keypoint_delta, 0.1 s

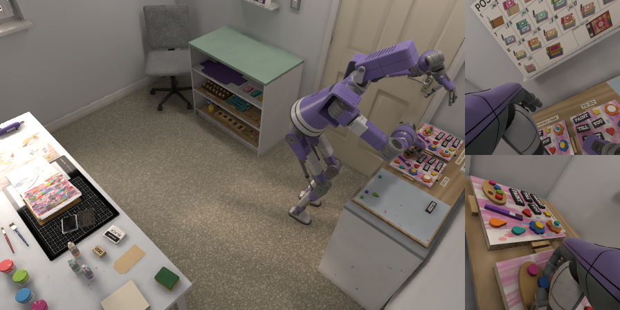R 1078 1403 1383, 0 100 0, 99 0 -12, 11, tips 17 28 106, 18 64 107, 7 44 67, -10 41 60. L 1085 1041 1419, 0 100 0, -84 0 54, 96, tips 15 12 123, 21 -106 124, 4 -106 125, -13 -107 122. Base. Camera 1440, 1 72 70, 100 -1 0

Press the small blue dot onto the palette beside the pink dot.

R500499500496500501504500499t500498500i499502500m500500500r500500500 L500500500 B500500500
